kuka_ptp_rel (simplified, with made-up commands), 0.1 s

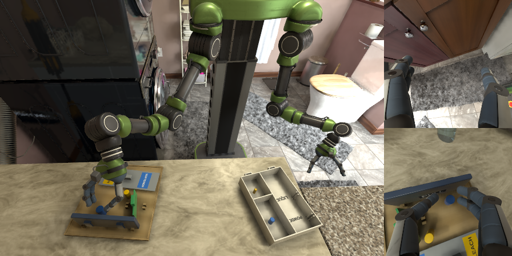R joints 39 46 82 39 -98 71, 693 -623 1079, 56 -42 -72, -39 -89 22, 35, tips 0 -27 146, 12 25 146, -12 25 146. L joints 38 0 105 37 -110 23, 489 395 782, 61 2 -79, -37 -87 -32, 126, tips 0 75 145, 12 -74 147, -12 -74 147. Torso joints 567. Camera 961 -366 1643, -71 7 -70, 10 100 0

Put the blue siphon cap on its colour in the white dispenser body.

R: PTP_REL {A1 0.17, A2 0.01, A3 -0.67, A4 0.04, A5 0.43, A6 -0.52}
